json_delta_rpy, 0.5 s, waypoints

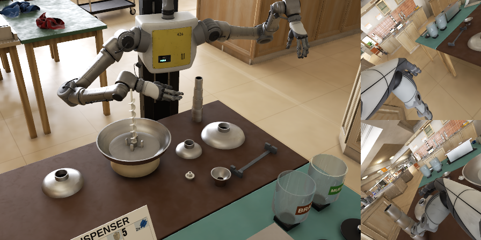R 439 -96 200, -12 94 -31, 99 14 2, 83, tips 10 1 134, 25 101 136, 7 101 135, -11 44 71. L 386 576 293, 0 0 -100, -100 0 0, 104, tips 9 10 133, 25 -112 135, 7 -113 135, -11 -113 131. Base. Camera 1855 -613 1022, -78 30 -55, 35 94 2

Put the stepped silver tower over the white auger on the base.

{"right": {"position": {"x": -8.5, "y": 61.8, "z": -12.1}, "rotation": {"roll": -2.0, "pitch": 0.4, "yaw": 1.9}, "grip": 0.81, "thumb": {"thumb_x": -0.4, "thumb_y": 0.0, "thumb_z": 0.4}, "index": {"index_x": 0.0, "index_y": 0.2, "index_z": 0.0}, "middle": {"middle_x": 0.0, "middle_y": 0.2, "middle_z": 0.0}, "ring": {"ring_x": 0.0, "ring_y": -0.1, "ring_z": -0.2}}, "left": {"position": {"x": 0.0, "y": 0.5, "z": -0.4}, "rotation": {"roll": 0.0, "pitch": -0.1, "yaw": 0.0}}, "base": {"forward": -0.1, "left": 0.0, "turn_left": 0.0}}
